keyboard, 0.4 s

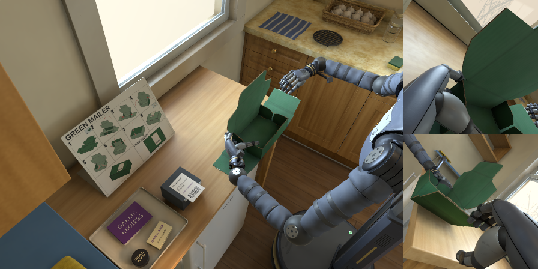R 429 995 1139, -61 74 -29, -57 -66 -49, 53, tips 15 13 124, 21 80 125, 4 81 125, -12 82 122, -28 84 109. L 179 1001 858, 62 7 78, 78 -3 -62, 96, tips 19 30 114, 17 -104 124, 4 -99 126, -10 -40 66, -23 -39 59. Base. Camera 1957, 0 76 65, 100 0 0

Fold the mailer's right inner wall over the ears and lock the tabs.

R> a11 f15 s15 L> thumb 2 -1 1 index 0 4 1
